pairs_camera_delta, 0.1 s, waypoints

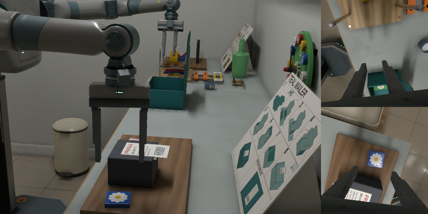R -92 111 886, -3 97 23, -100 -2 -4, 86. L 42 -271 1980, -7 100 -4, 99 6 -12, 40. Base. Camera 1332, 3 -95 -30

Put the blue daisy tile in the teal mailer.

R: position x=-3 y=+68 z=+1 rotation rx=-1.1 ry=+1.8 rz=+0.5 | L: position x=+0 y=+0 z=+1 rotation rx=+0.0 ry=+0.0 rz=+0.0 | base forward=+0 left=+0 turn_left=+0.0
